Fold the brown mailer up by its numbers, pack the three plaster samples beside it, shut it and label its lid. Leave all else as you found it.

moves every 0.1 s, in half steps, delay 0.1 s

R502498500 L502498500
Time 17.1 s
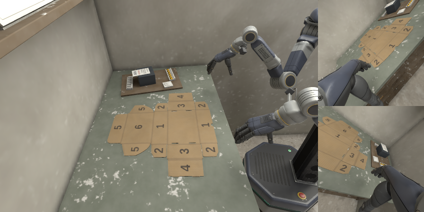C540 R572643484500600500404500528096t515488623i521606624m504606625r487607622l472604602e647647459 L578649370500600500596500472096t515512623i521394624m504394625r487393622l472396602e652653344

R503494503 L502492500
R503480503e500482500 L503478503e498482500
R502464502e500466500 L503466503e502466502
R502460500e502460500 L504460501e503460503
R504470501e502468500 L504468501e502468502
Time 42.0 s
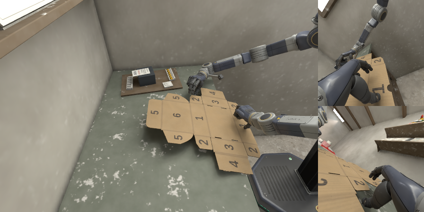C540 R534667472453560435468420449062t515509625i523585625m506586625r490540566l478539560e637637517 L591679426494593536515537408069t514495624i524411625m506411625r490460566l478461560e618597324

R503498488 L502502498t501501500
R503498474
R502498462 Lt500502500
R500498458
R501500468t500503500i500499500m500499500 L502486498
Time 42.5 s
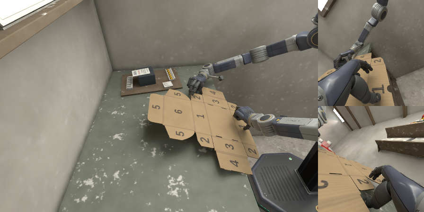C540 R534667467453560435468420449062t515509625i523585625m506586625r490540566l478539560e638638516 L591681426494593536515537408069t515495624i524411625m506411625r490460566l478461560e619599324

R501500486t501508500i500496500m500496500r500500498l501500498 L504462498
R504500498t500503500i500499500m500498500r499500500l501500500 L494442495498500502500
R504502502t500498500r500500501 L477434492491502505500
R504502502t500495500m500501500r500500501l500500501 L451448483483506510500t499500500
R502502500 L426478473475508514500t499499500
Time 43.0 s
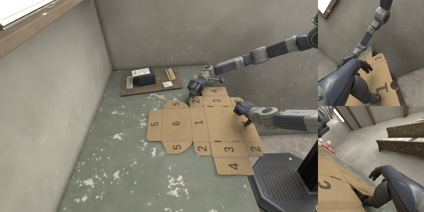C540 R534668463453560435468420449057t515512625i523584625m506583625r490540566l479539559e638639515 L588670424493594534514534407071t516497624i524411625m506411625r490460566l478461560e619587325

R502502500t500498499 L413500467468508515500
R504502500 L409506467466508517500t500499500
R504502502 L417514468468508517500e480482558
L429528471472508515500e478516542
Rt500501500 L450542477481506512500e480538522
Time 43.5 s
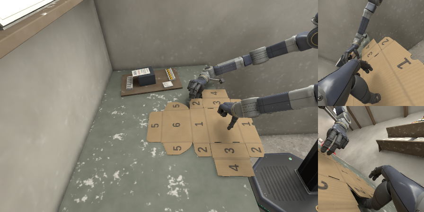C540 R534669464453560435468420449062t515507624i523584625m506584625r490540566l479539560e638639515 L565669415481598508504509400070t515496624i524411625m506411625r490460566l478461560e614572341

L477548488e485548505
R501484488504500496500t500502501 L496538496e490542497
R499460472513500491500 L504518498e496520498
R496450457519500488500t501503501 Le496514504
R493460445519500488500 L502516498496500500500
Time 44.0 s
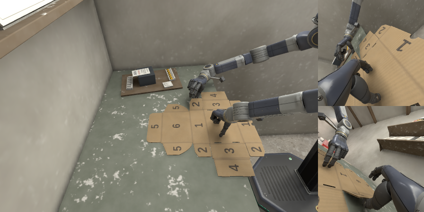C540 R535665461455564438466423446062t514507624i523584625m506584625r490540566l479539560e638636517 L558677412476597501501502400070t515496624i523411625m506411625r490460566l478461560e611580342

R494474437517500490500t501503500
R495488431511500493500t501503500 Li502500501
R497502433504500496500 Li502499501
R498518438t502502500
R499528450
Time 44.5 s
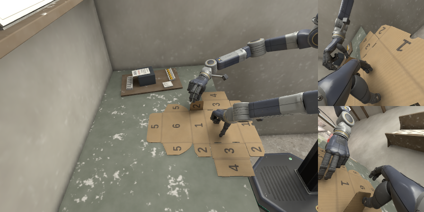C540 R533660447461575447460434437060t515510625i523584625m506584625r490540566l479539560e632628518 L558677412476597502501502400070t515496624i523411625m506411625r490460566l478461560e611581342

R497528466
R498524480
R500526484t501500500
R501522488
hold
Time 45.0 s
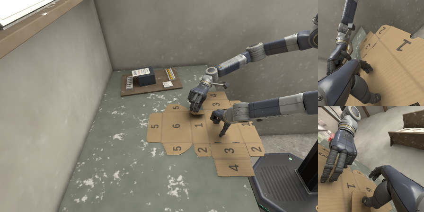C540 R533667436461575447460434436058t516511625i523584625m506584625r490540566l479539560e630632512 L558677412476597502501502400070t515496624i524411625m506411625r490460566l478461560e611581342

R500502500t500499500
hold
Rt500498499
hold
hold
Rt500498500 Li502500500
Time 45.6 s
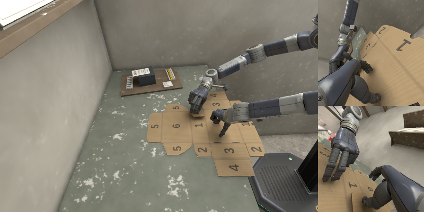C540 R533668435461575447460434437059t516510624i523584625m506584625r490540566l479539560e630633511 L558677412476597502501502400070t515496624i524411625m506411625r490460566l478461560e611581342

hold
R500502502t499498501
hold
hold
L504516498
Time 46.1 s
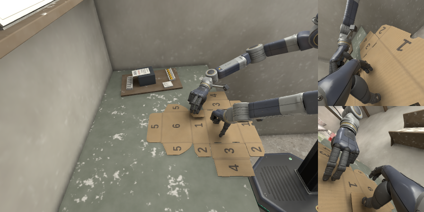C540 R533669435461575447460434437060t515509625i523584625m506584625r490540566l479539560e630633511 L558677412476597502501502400070t515496624i524411625m506411625r490460566l478461560e611581342

hold
R500494500t499494500i500505500m500505500 L504514498t500503500i501497501m500497500
R504456500t499492500 L504500496i501496501
R510416499502500500500m500504500 L503482492t500496500i500505501m500505500
R533410491506496499500t500496499 L496454478500498500500t500495500i500502500m500505500
R562428480509490495500t501501500 L488432457508496501500t500495500i499507499m500505500
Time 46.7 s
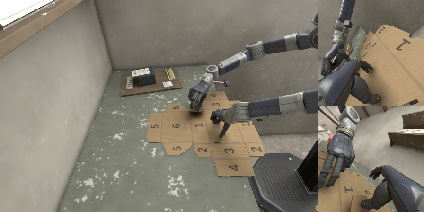C540 R533660435461575447460434436072t514502625i523589625m506589625r490540566l479539560e629628516 L558676411477597501501501400073t515497624i525409626m506410625r490460566l478461560e611579342

R585466470511484493500t501503500 L481444446518492502500t500496500i499501499m500503500
R596498465515482491500 L475466447528488503500t500501500i500498500m501500500
R598514463517482490500e504454519 L471484451532486503500t500494500i500501500m500503500r500500499l501500499
R596516465517482490500 L470490457532488503500t500499500i500502500m500499500r501500500l501500500
R598516465515480489500 L472492459532488503500t500501500i500502500
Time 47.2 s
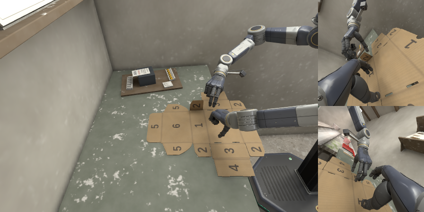C540 R556653428473584453465445424070t515504624i523589625m506589625r490540566l479539560e632611526 L552664399474595517509520402063t515492624i524413626m506415625r490460566l478461560e619582326

R600516466515480489500 L474494459532486501500t500502500m500499500
R600520464515482489500 L476494459532486501500r499500500
R594528465515484491500 L476494461532488503500
R582550468509488495500 L474494459532488503500
R565564472504494496500 L474494459532486503500
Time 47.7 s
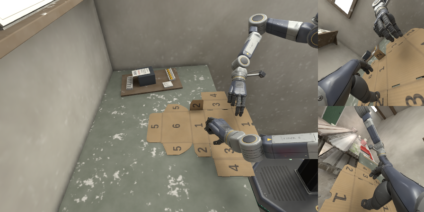C540 R582659419488592462474460412070t515504624i523589625m506589625r490540566l479539560e629596525 L544662389469586541519548414062t515491625i524415626m506415625r490460566l479461560e626600315

R540544484 L473494463532486503500
R515516495 L473494463532486503500
R504518500 L475496463532488503500
R502534500 L475502463532488503500
R502538502 L475528471526490501500
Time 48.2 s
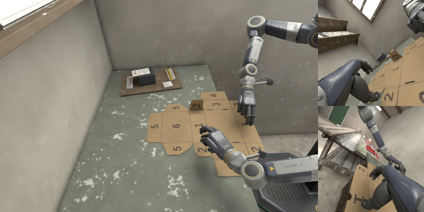C540 R592670415491593464476462410070t515504624i523589625m506589625r490540566l479539560e627600523 L536660379460569560527572436062t515491625i524415626m506415625r490460566l479461560e630616315

R502532502 L478552482518492502500
R500526502 L489540493
R500526500 L500514498502498500500
R500524500
R500524500
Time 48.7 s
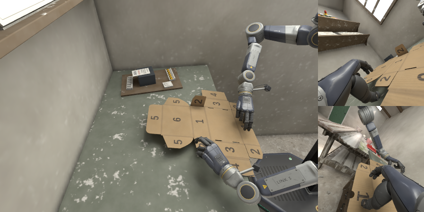C540 R591678415491593464476463410069t515505624i523589625m506589625r490540566l479539560e628608523 L531667374456559567529581449062t515491625i524415626m506415625r490460566l479461560e627626323

R500514500
Rt500499500 L502498504
R500500502 L502498518
L505498535
L506498541
